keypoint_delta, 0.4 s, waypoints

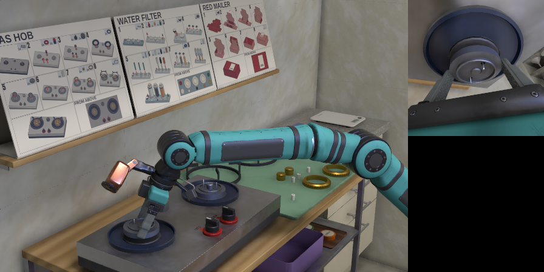R -163 712 1416, -41 91 -4, 10 0 -100, 92. Camera 831, 0 31 95, 100 0 0

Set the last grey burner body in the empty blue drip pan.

R500511500501500491499500510
